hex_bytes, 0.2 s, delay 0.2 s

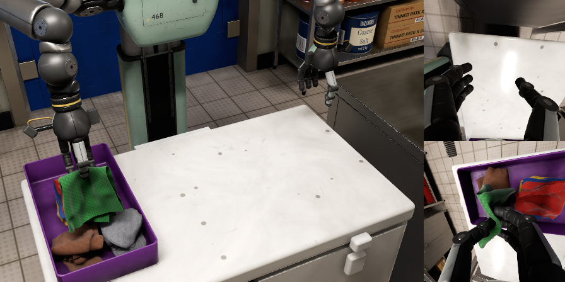R -280 740 871, 12 96 -26, -41 28 87, 1, tips 0 -6 143, 23 5 145, 0 13 147, -23 6 145. L 295 778 1259, 1 100 1, 42 1 -91, 79, tips 0 49 145, 23 -48 147, 0 -48 147, -23 -48 147. Base. Camera 1780, 0 60 80, 100 0 0

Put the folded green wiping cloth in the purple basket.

8028538888DB7FB801FFF8008008008008008008007FF80C8008008008008008008008008005DC800800800800800800800800800800800800800800800
